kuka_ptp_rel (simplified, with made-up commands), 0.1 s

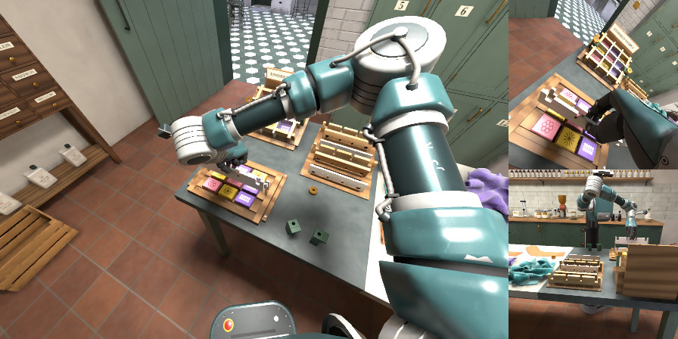R joints 108 13 -111 111 72 -92 130, 487 28 125, -1 -1 -100, 84 -54 0, 1, tips 15 38 124, 24 54 125, 6 54 125, -10 40 63, -20 36 58. Torso joints 638. Base. Camera 129 -9 554, 62 -7 -78, -10 -99 0

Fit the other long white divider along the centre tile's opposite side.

PTP_REL {A1 -0.84, A2 -0.18, A3 -0.55, A4 -0.08, A5 -0.90, A6 0.27, A7 0.54}
GRIP(0.0)
